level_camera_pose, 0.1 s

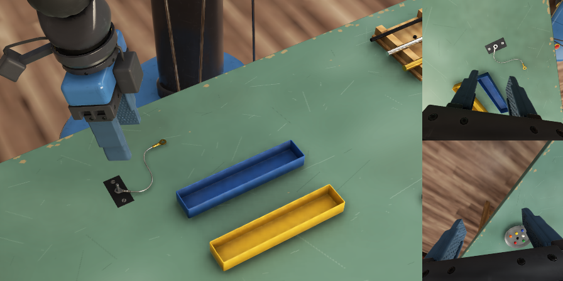R -417 574 600, 0 100 0, 96 0 -27, 94. L -121 614 558, 16 99 -2, 12 0 99, 48. Camera 733, -2 75 66, 100 2 0
R396644400500600500596500473094 L470654389516599498512500599048

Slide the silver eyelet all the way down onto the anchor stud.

L470650389517598498512500599088
